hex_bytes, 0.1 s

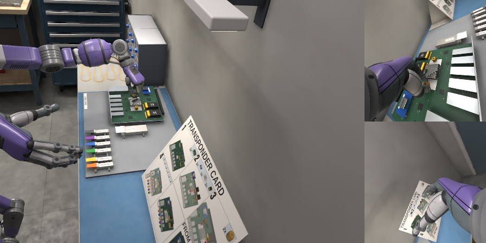R -195 401 454, 72 27 65, 57 30 -76, 96, tips 15 -12 123, 21 106 124, 4 106 125, -13 107 122. L -141 761 1145, 0 100 0, -81 0 59, 1, tips 15 -36 123, 16 -59 124, 6 -45 63, -10 -42 56. Base. Camera 815, 7 61 79, 99 -11 0

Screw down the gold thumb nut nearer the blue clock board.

800800800800800800000800800800800800800800800800800800800800800800800800800FFF7F684D82F7EE7B2837800800800800800800800800800
